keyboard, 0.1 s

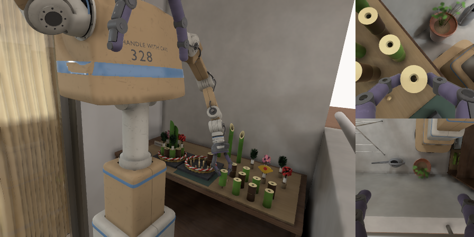R -34 -36 310, 0 100 0, 59 0 81, 126, tips 0 -74 146, 0 74 147. L 250 467 866, 15 88 -44, -94 0 -33, 29, tips 0 23 146, 0 -23 146. Base. Camera 560, 1 23 97, 100 -5 0

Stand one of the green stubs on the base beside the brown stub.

L> r18 w2 x15
